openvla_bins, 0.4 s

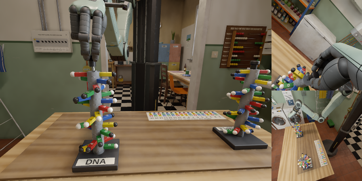R -117 -99 372, -11 97 20, 10 21 -97, 17, tips 19 39 148, 30 75 149, 8 75 149, -13 52 67. Base. Camera 342, 1 -96 -26

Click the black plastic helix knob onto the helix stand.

128 137 131 128 128 128 4 128 128 128 128 129 128 128 128 128 128 128 128 128 128 128
